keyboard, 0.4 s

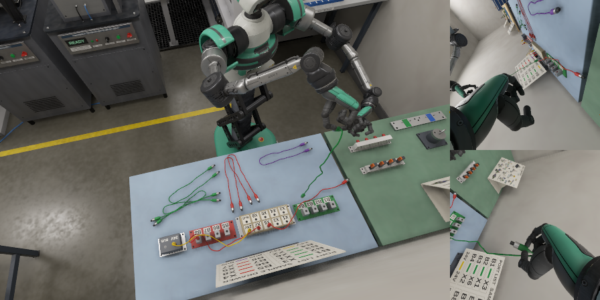R 308 601 374, -6 75 -66, 100 -1 -9, 1, tips 18 37 106, 18 61 107, 6 45 62, -10 43 56, -22 42 51. L 608 963 575, 16 18 -97, 99 -1 16, 15, tips 17 -26 106, 18 -67 107, 6 -43 74, -10 -40 66, -21 -39 60. Base. Camera 2021, -3 88 47, 100 3 0

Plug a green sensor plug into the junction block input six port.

R> x1
